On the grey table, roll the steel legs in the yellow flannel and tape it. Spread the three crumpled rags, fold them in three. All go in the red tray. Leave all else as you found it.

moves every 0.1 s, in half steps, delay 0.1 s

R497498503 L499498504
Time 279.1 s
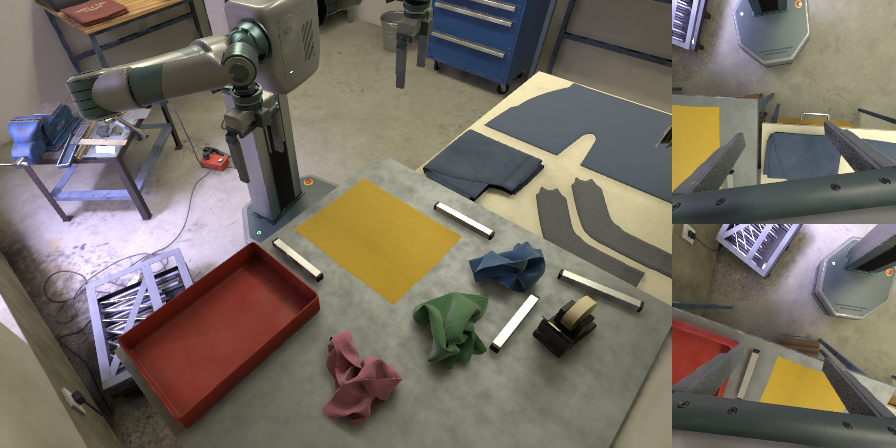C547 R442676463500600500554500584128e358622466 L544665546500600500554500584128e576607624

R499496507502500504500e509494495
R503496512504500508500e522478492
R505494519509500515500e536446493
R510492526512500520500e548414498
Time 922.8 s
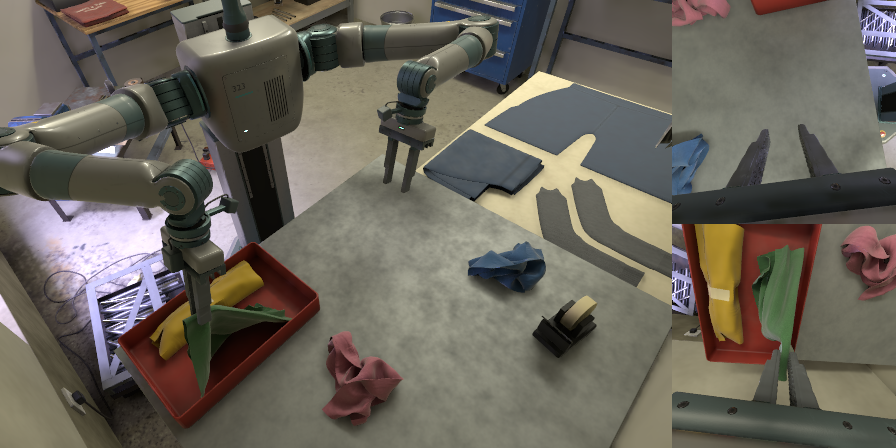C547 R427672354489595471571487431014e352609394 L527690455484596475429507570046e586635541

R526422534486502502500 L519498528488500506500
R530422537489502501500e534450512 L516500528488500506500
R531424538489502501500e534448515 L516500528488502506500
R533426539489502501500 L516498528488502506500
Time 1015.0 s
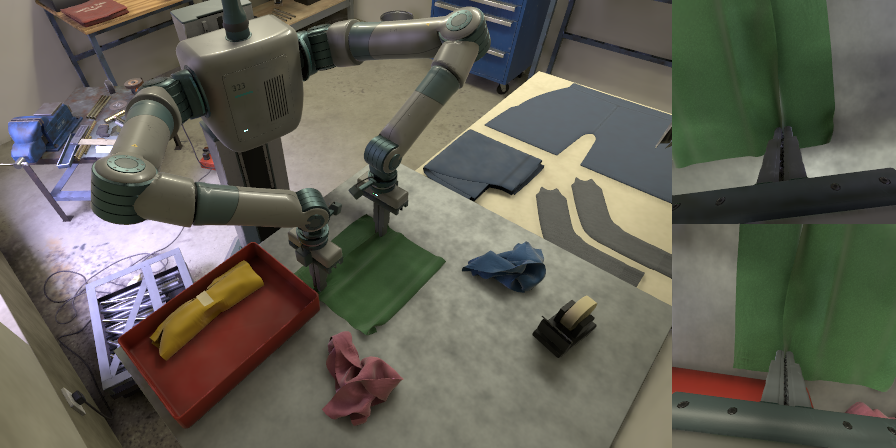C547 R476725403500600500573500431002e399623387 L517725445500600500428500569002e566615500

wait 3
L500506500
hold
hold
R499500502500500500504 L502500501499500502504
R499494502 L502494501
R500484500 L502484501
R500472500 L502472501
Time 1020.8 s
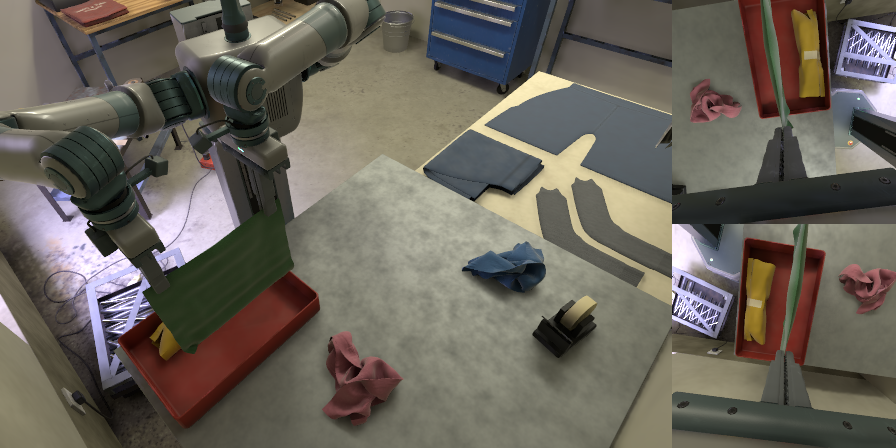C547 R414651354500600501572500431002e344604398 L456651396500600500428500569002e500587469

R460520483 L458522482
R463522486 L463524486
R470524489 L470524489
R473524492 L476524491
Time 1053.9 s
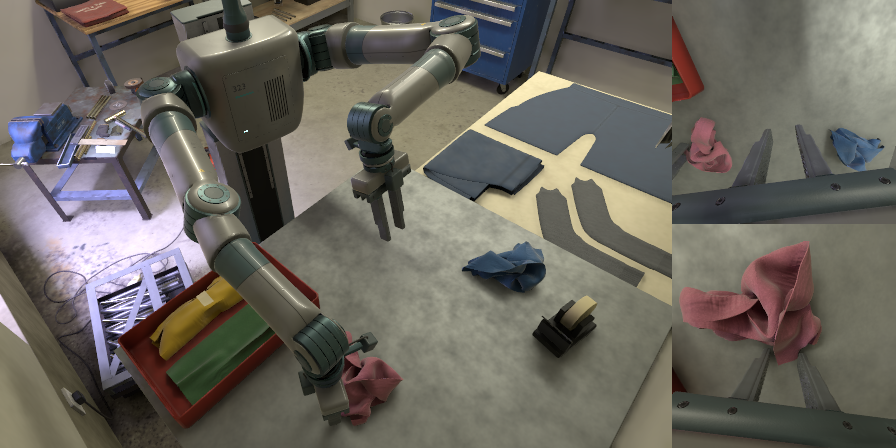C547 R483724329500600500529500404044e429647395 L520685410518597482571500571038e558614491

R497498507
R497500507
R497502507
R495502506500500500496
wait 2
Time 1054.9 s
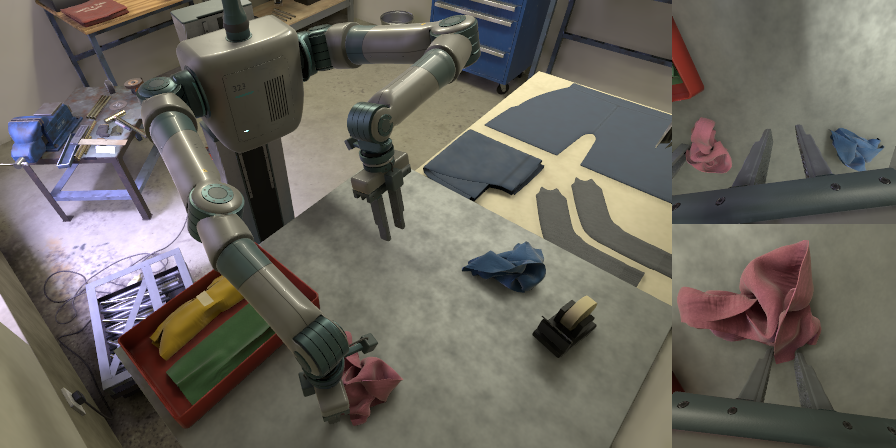C547 R483725328500600500529500404034e431648396 L520685410518597482571500571038e558614491

hold
R495502509500500500494 L499498502
hold
R494502508500500500494
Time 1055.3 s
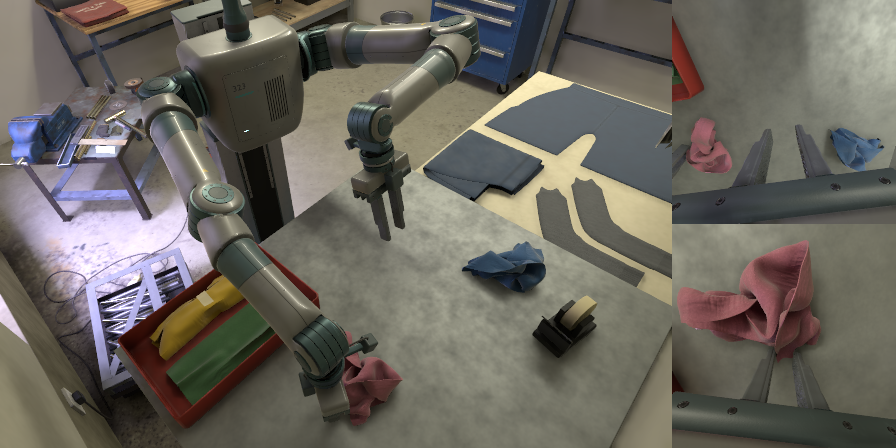C547 R483725328500600500529500404029e431648396 L520685410518597482571500571038e558614491

hold
R494502508500500500494
hold
R494502508500500500493
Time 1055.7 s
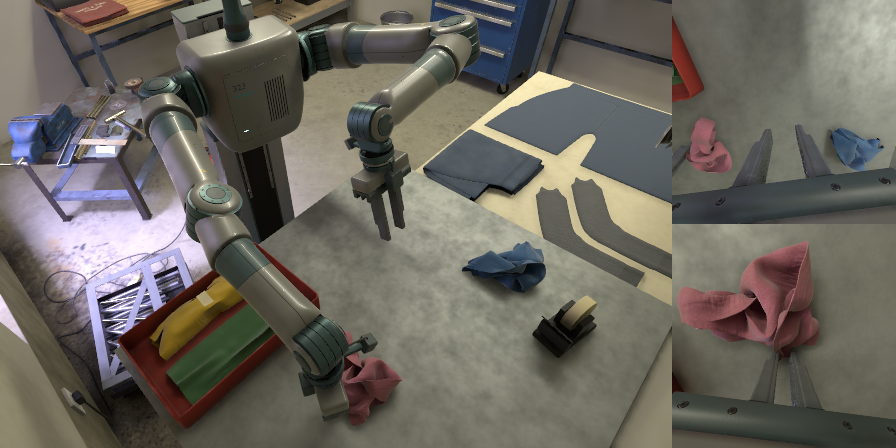C547 R483725328500600500529500404017e430648395 L520685410518597482571500571038e558614491

hold
R495502506500500500495
hold
R497502507499500502495
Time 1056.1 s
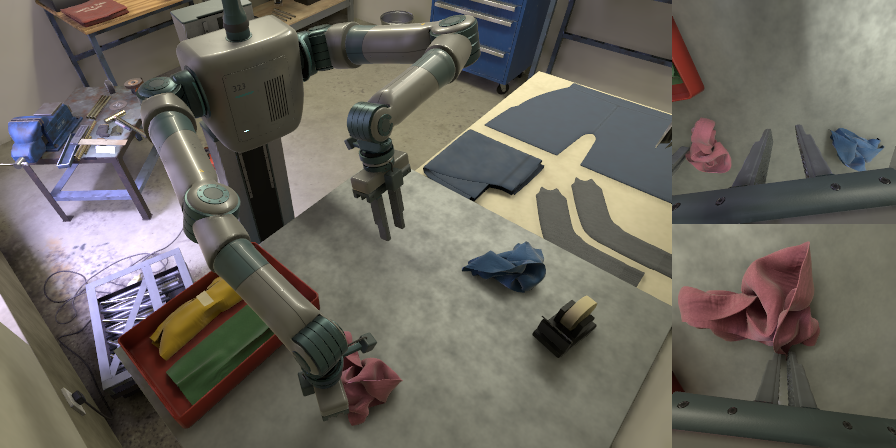C547 R483725328501600500529500404011e429648395 L520685410518597482571500571038e558614491

R497502507499500502495
R497502507500500500495
R495502506500500500500
hold
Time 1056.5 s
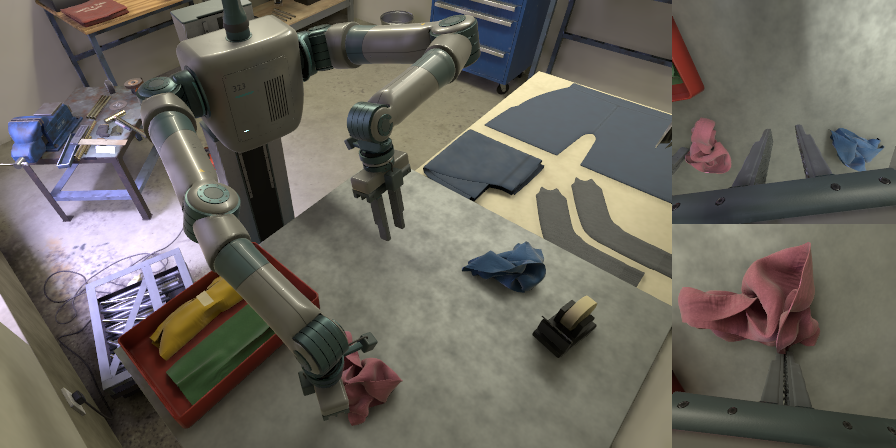C547 R483724329500600500529500404003e429647395 L520685410518597482571500571038e558614491

R495502506
R495502506500500500490
hold
hold
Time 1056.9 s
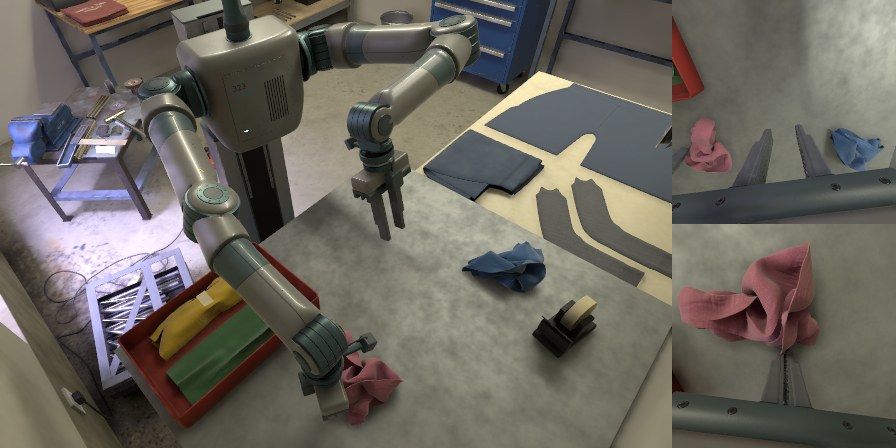C547 R483724329501600500529500404003e429647395 L520685410518597482571500571038e558614491

R497496507 L502498504500496503500
R495486509497498500500 L505496509503490505500
R496472512496496499500 L512496514507484511500e503502503
R494458513495496496500 L513494518508480512500
R496450515497496495500 L515492520510478513500
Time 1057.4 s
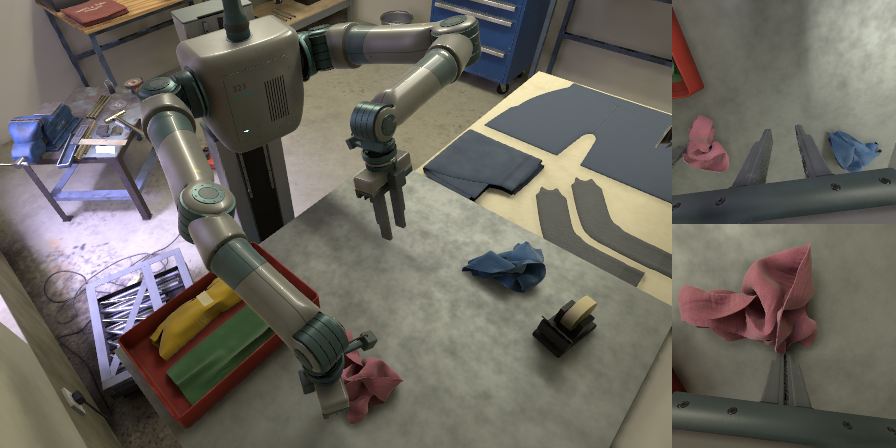C547 R483723329500600499530499405003e426645393 L521685411517597484568500574038e559614491

R496448515497496495500 L515492520510476513500
R499448514 L515494520510474516500
R500448513495496496500 L516494518509474518500
R502448514495494496500 L515494517508472519500
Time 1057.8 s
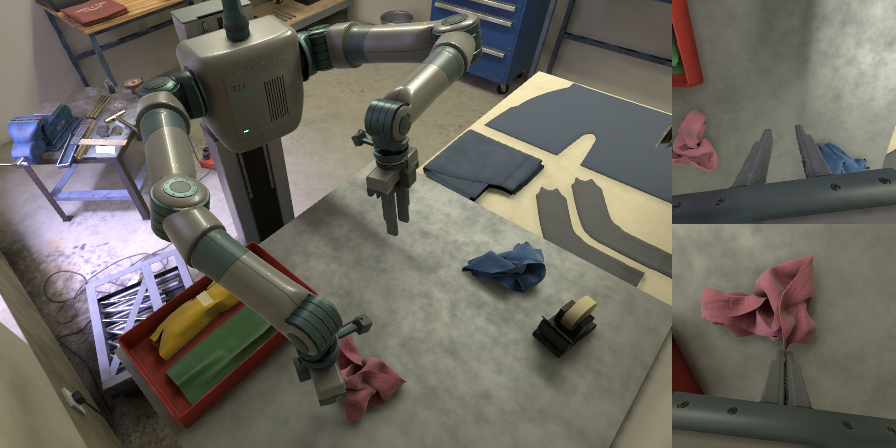C547 R483715331503600496532496405003e417638390 L523684414511599492557501582038e560614493

R500446513494492495500 L515492517507470521500
R502446514494492495500 L512492517505468522500
R503446515495494493500 L512492514505468522500
R506446515497494495500 L512492514505468522500
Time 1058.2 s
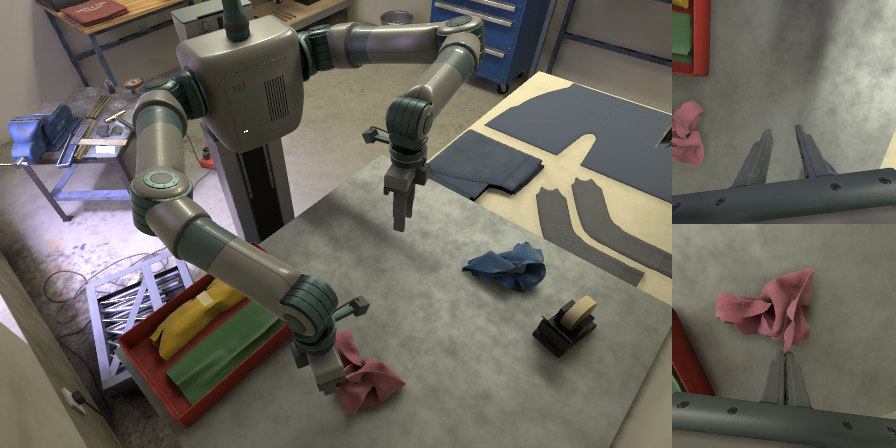C547 R483706332506600493536491407003e410630388 L526683416498600497540503592038e564617496

R506444515495494496500 L510492513505468522500
R505442517495492496500 L510492513505468522500
R506442518494492495500 L510492513505468522500
R507440521494492495500 L508492512505468522500
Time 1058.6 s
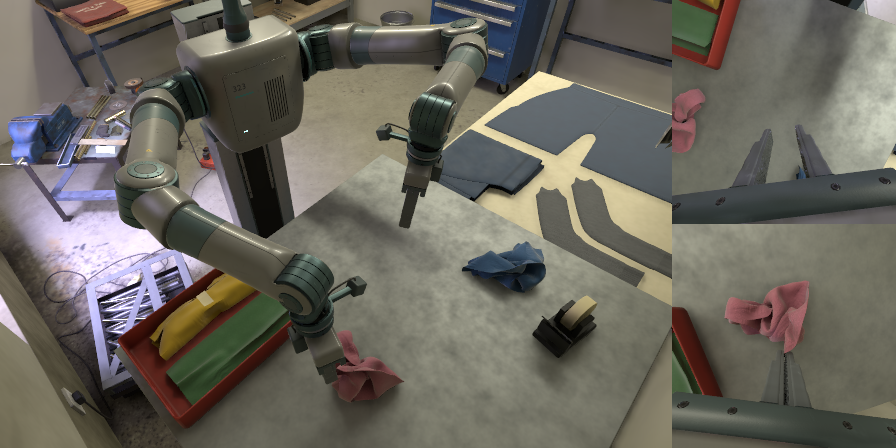C547 R484698334508599491538488408003e407626388 L528682418487599499524504597038e566619499

R509440520494494495500 L507492511505468522500
R508438522494494495500 L507492511505468522500
R510438523494494495500 L507492511504468521500
R510436526494492495500 L507492511502468522500e519514528
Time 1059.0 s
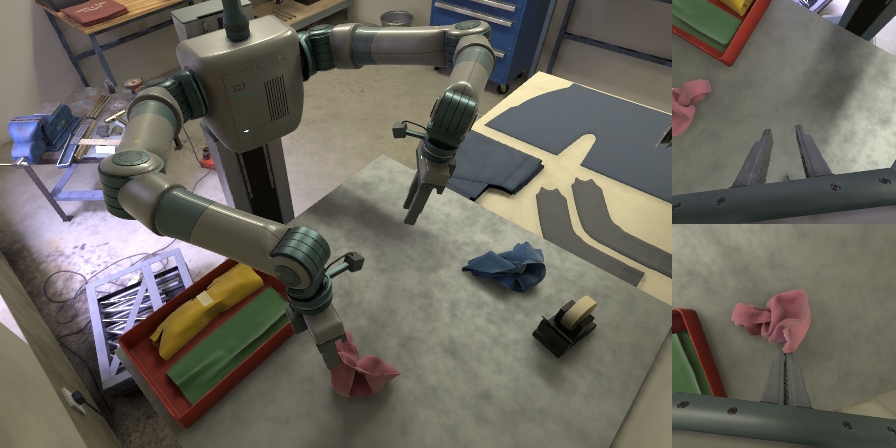C547 R486687338512598487542483411003e403619389 L530681420473596499503502600038e570623504

R512434527494492495500 L505492509500468523500
R512434527494492495500e495464509 L505492509495468522500
R512432527492492494500 L505494509492468522500
R513432528492492494500 L505494509490468522500
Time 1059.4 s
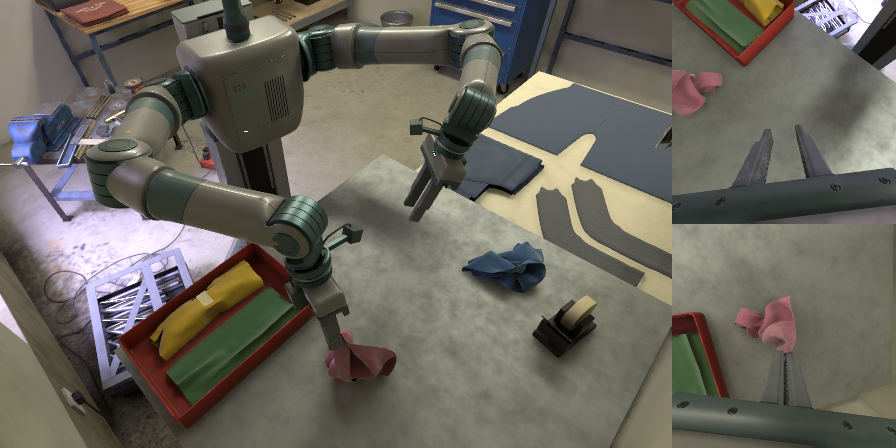C547 R488677342515597484545478413003e400613390 L531680421462592492484502599038e575625511

R513430531491492495500 L505494507490468522500
R513430531491492495500 L503492505490468522500
R514430534491492495500 L501494506490468522500
R514430534491492495500 L501494506490468522500
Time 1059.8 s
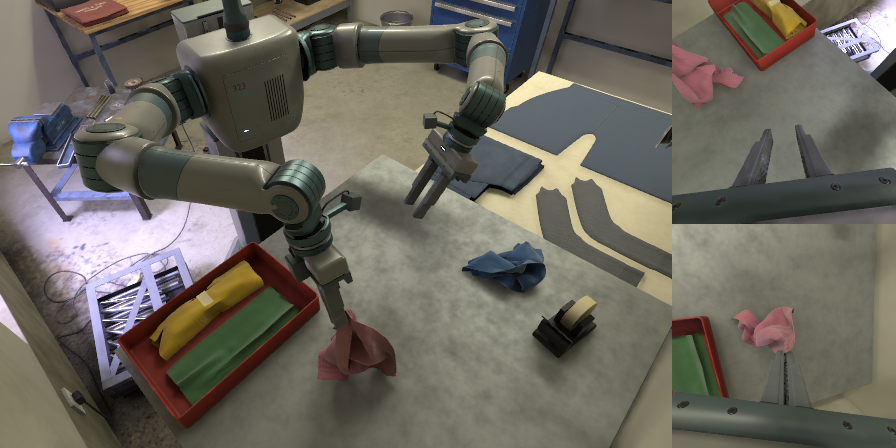C547 R491667346519596480548473416003e399608391 L532679422454587481468504595038e578628518

R515428535492492494500 L501494506490468522500
R515428535492490494500 L501494506490470522500
R517428537492490494500 L501494506490470522500
R516428538491492495500 L500494503490468522500
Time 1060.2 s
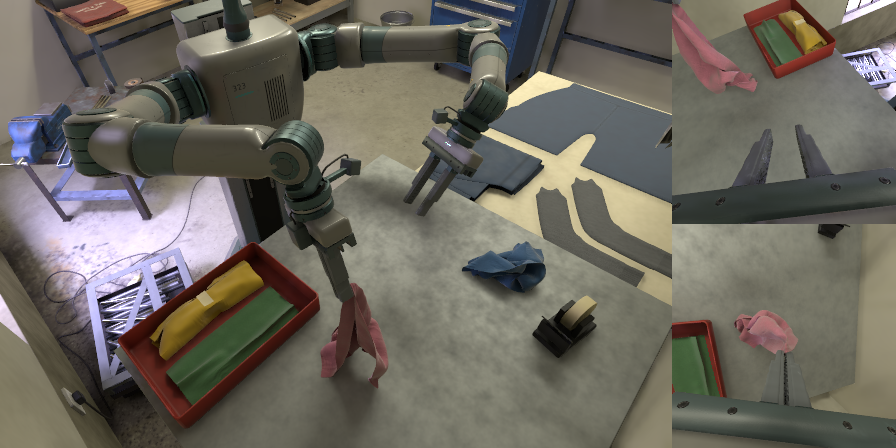C547 R493655351522595476551468420003e397602393 L532678422448579467451503587038e582633528

R516428538491492495500 L499494502490468522500
R516430538493492497500e511462522 L499492502487468520500
R516430538493492497500 L497494500485470519500
R516430538493492497500 L498494499483472517500
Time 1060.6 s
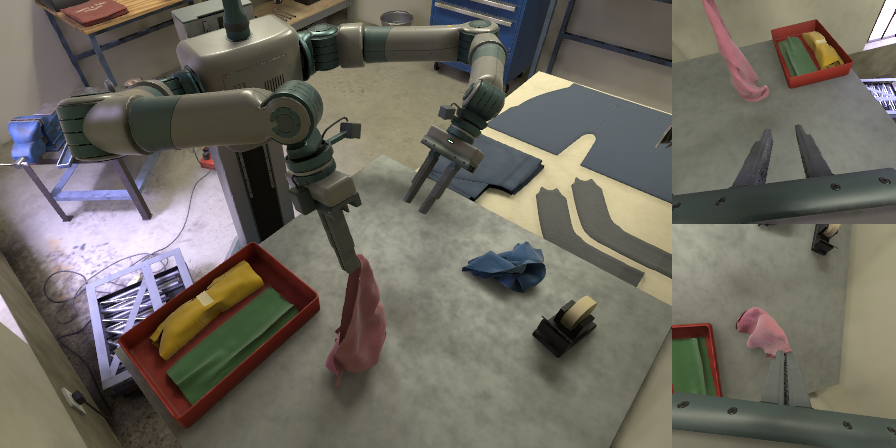C547 R497644357526593473554463424003e397596396 L533678423446570453435501576038e585637538

R516432538493492497500 L497494497483472515500
R516432538493492497500 L498494496482474513500
R516434538493492497500 L495494496480474512500
R516432538493492497500 L495494496480474512500e503504541
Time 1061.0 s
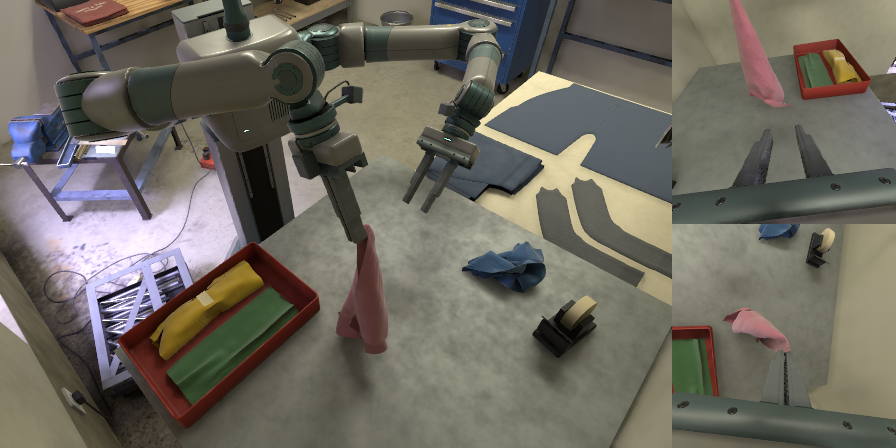C547 R500632363529591470557459429003e398590400 L533677422449560438424501564038e587640547

R517434539493494497500 L495492496481472511500
R517434539493494497500 L495492496481472511500
R516434538493494497500 L497492495481474511500
R514436537491492498500 L494492495483476512500
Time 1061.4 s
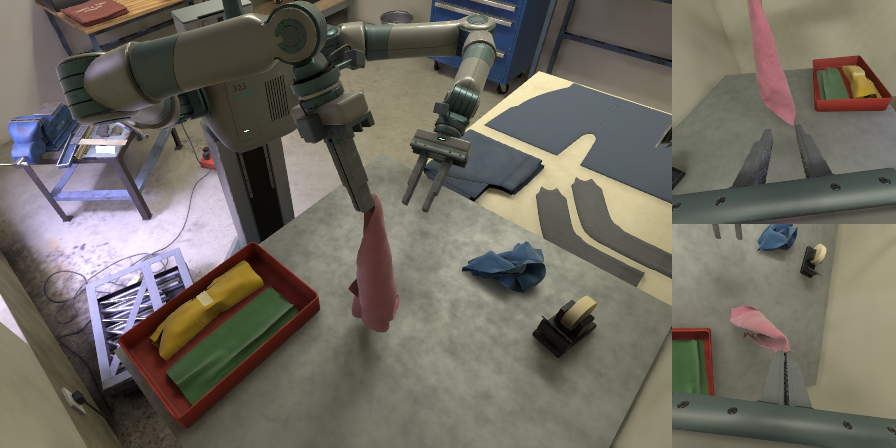C547 R503622369532589467558455433002e400584404 L532676421456549425414502551038e587640553

R514440534491492498500 L493492497483478512500e502526514
R512448530494494498500 L491492498484480510500
R510456526494496498500 L494494498487482510500
R506470518 L495494496491488505500
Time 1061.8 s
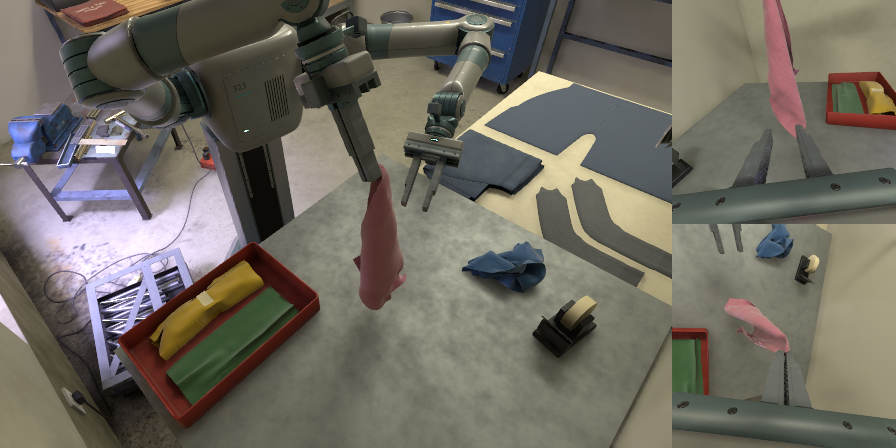C547 R506612375534587465561451437002e402580408 L532675420464539415408501539038e587642557

R501484508498498499500 L497496497495492503500
hold
hold
L497498500
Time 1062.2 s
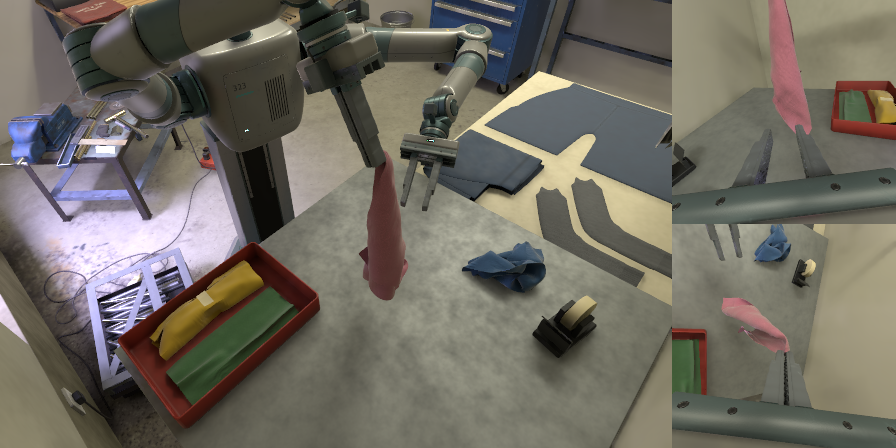C547 R507608377535587464561450439002e403578409 L532675420468534412406500534038e587648557

hold
hold
hold
R494498501
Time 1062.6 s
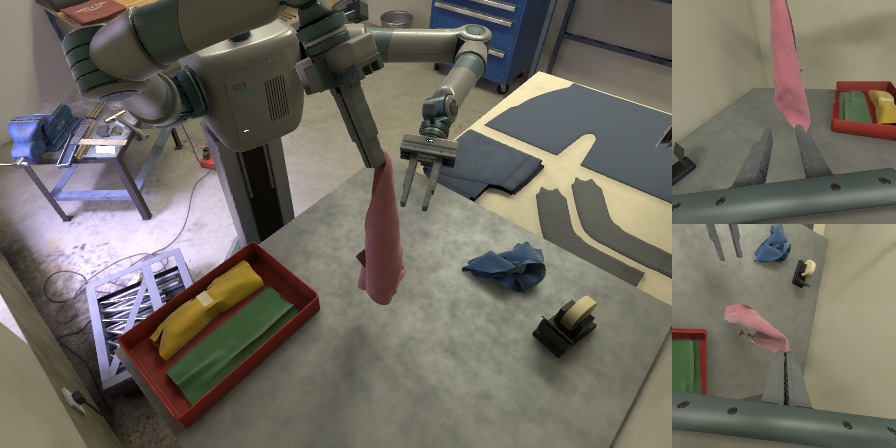C547 R507608377535587464561450439002e403578409 L532675420468534412406499534038e587649557

R493498499 L496498499
hold
hold
hold
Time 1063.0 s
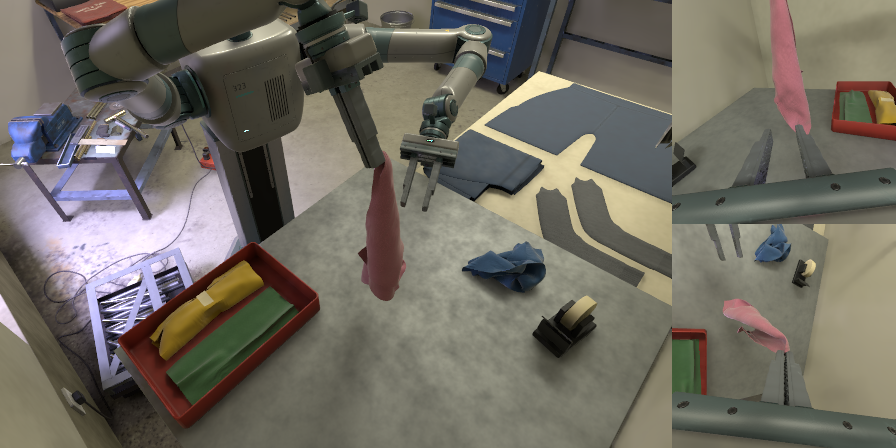C547 R507608377535587464561450439002e403578409 L532675420468534412406499534038e587649557

hold
hold
hold
hold
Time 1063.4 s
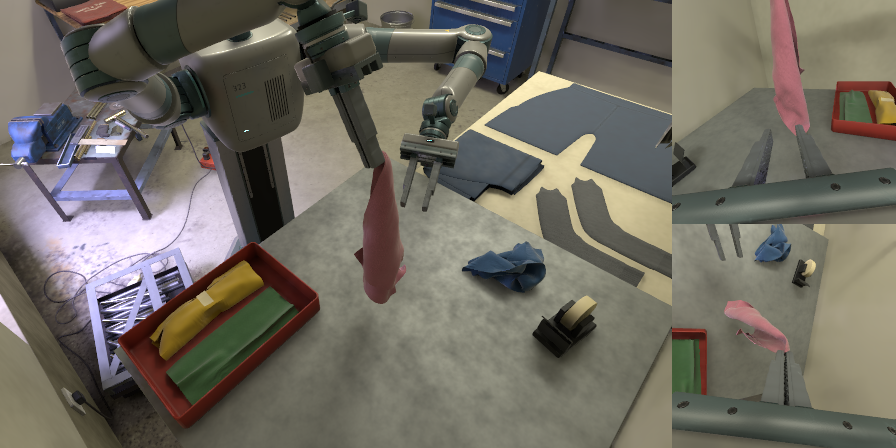C547 R507608377535587464561450439002e403578409 L532675420468534412406500534038e587649557

hold
hold
hold
hold
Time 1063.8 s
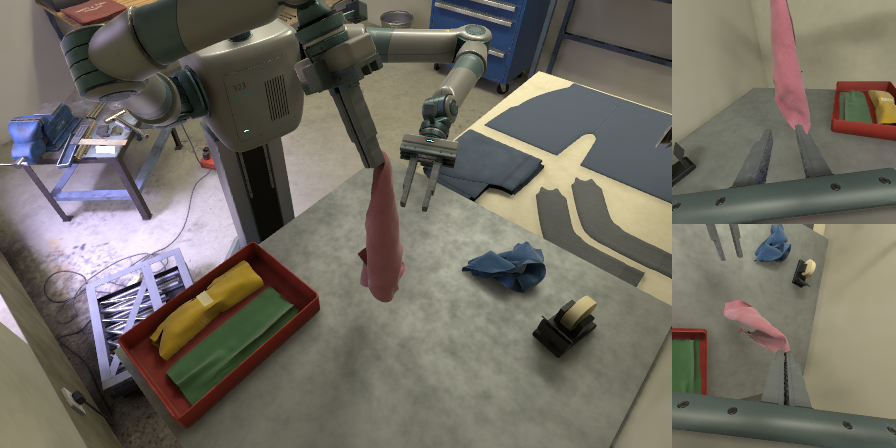C547 R507608377535587464561450439002e403578409 L532675420468534412406500534038e587649557

hold
hold
hold
hold
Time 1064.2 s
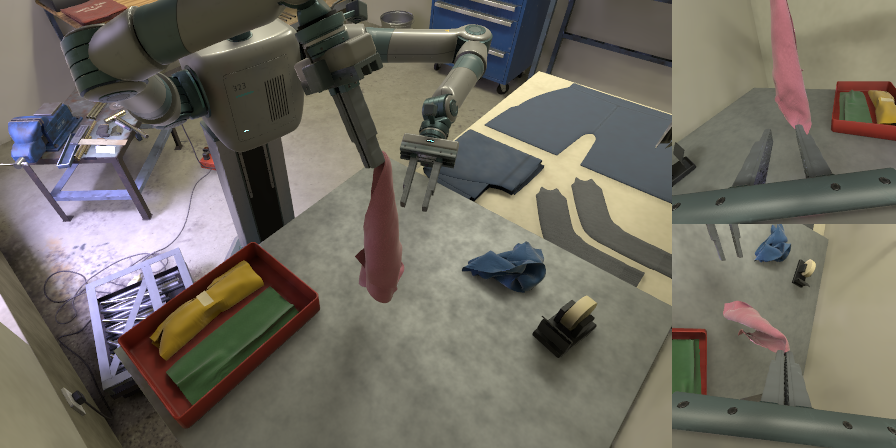C547 R507608377535587464561450439002e403578409 L532675420468534412406500534038e587649557

hold
hold
hold
hold
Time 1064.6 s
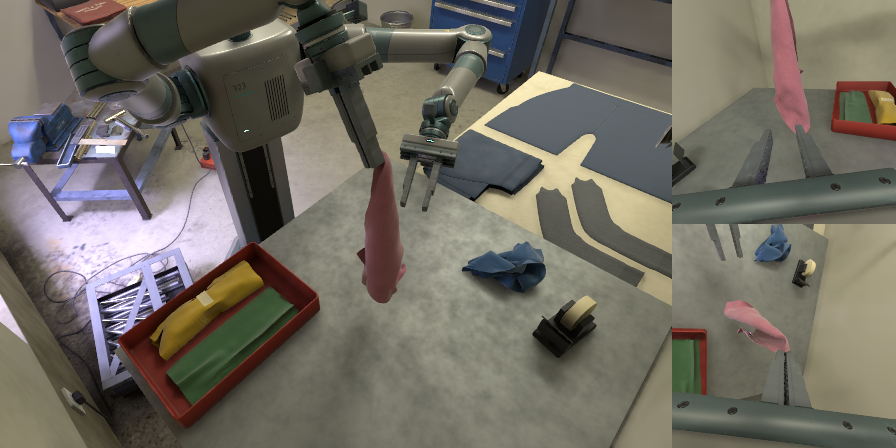C547 R507608377535587464561450439002e403578409 L532675420468534412406500534038e587649557

hold
hold
hold
hold
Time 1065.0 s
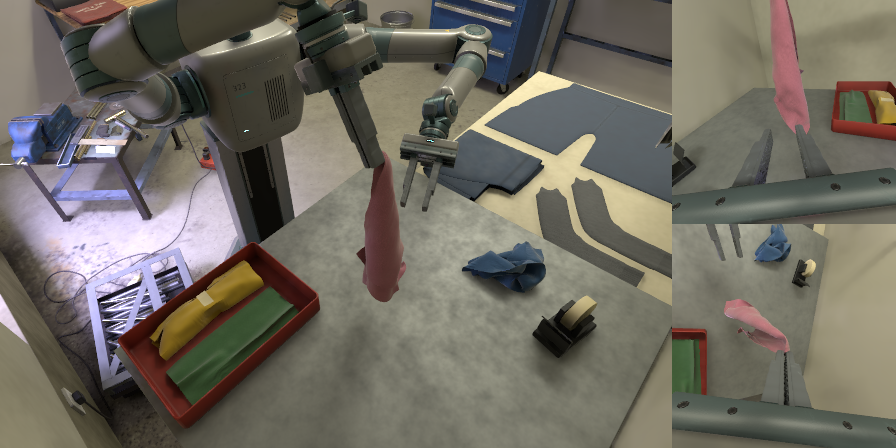C547 R507608377535587464561450439002e403578409 L532675420468534412406500534038e587649557

hold
hold
hold
hold
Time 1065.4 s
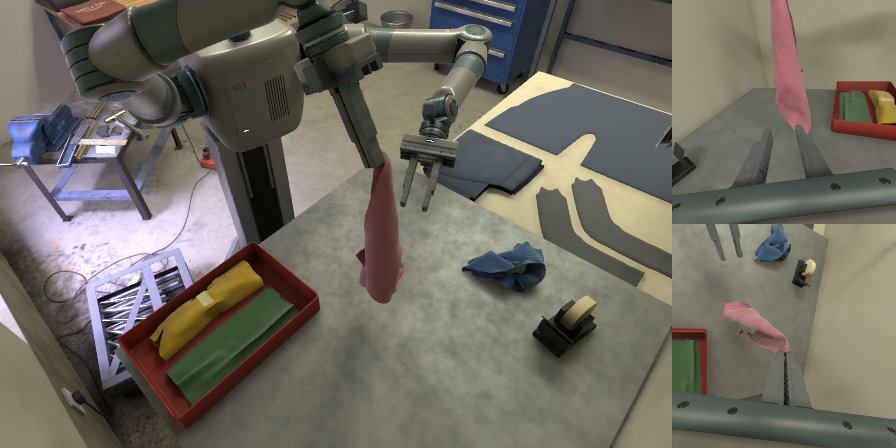C547 R507608377535587464561450439002e403578409 L532675420468534412406500534038e587649557

R496500502501504498500 L493496499
R496500502503510497500 L491496498
R497502500507516495500 L487494494
R497504500509522492500 L485494493497500500500
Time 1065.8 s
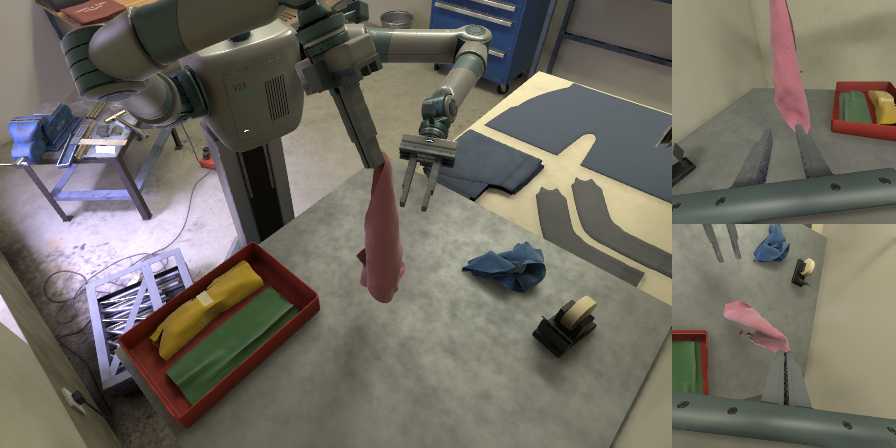C547 R507608377535587464559450436002e403578409 L531675420468534412406500534038e587649557

R497506500512524492500 L482494491
R497506500513526490500 L482494491
R497506500513526490500 L482494491
R497506500512528492500 L483492489
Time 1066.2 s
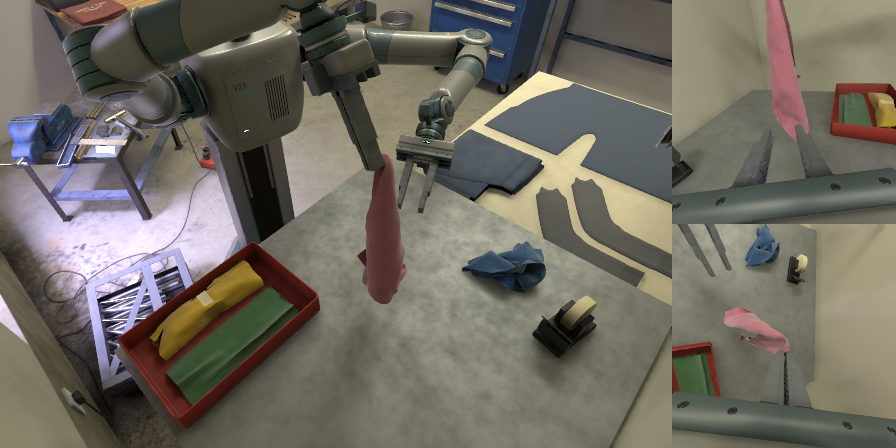C547 R507610377534587465547452426003e404578409 L529674418468533411406500534038e587651555

R496506502512528492500e509498505 L482494491497502500500
R496506502512528492500 L483494489
R497504500512528492500 L482494491
R497504500512526492500 L483494489
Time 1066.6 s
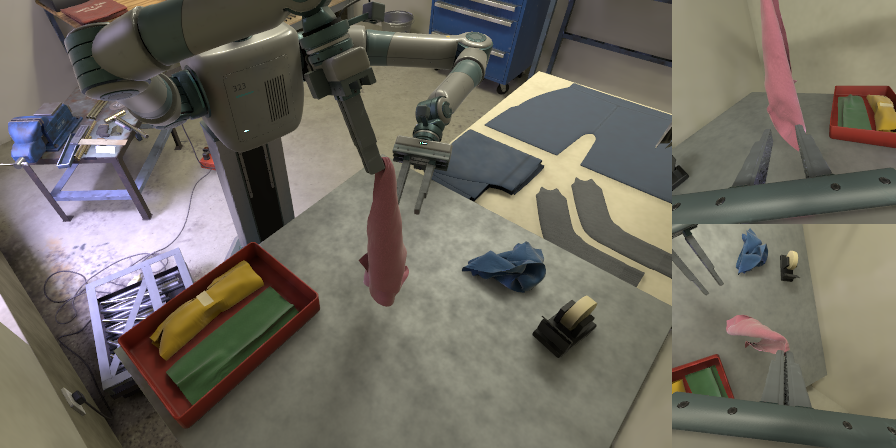C547 R507611377532588466532456416003e404578410 L527673416467532411406500535038e587652552

R497504500513526490500 L483494489498500499500
R497506500513526490500 L483494489
R497506500510528490500 L482494491497500500500
R497504500512528492500 L482494491
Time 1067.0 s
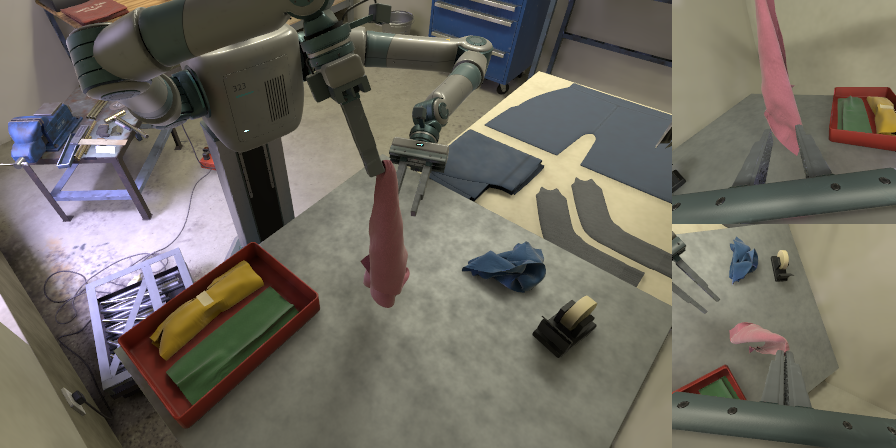C547 R507612377532589468516461409003e405578410 L524673414467532411406500535038e587653549

R497504503512528492500 L483494489497500500500
R496504502512528492500 L483494489497500500500
R497506500511528493500 L483494489
R496506499511528493500 L482494488497500500500
